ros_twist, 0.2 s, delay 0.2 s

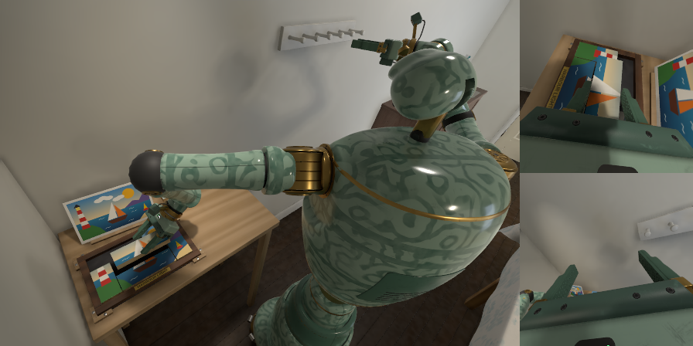R 440 -1 627, 54 84 -7, 82 -55 -16, 110. L 117 658 75, -43 66 -61, 84 55 0, 54. Camera -378 422 827, 73 -16 -66, -11 -99 11

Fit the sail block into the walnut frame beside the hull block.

right_twist: {linear: {x: 0.000, y: 0.000, z: 0.000}, angular: {x: 0.00, y: 0.00, z: 0.00}}
right_gripper: {position: 0.110}
left_twist: {linear: {x: -0.002, y: 0.003, z: -0.005}, angular: {x: 0.00, y: 0.00, z: 0.00}}
left_gripper: {position: 0.044}
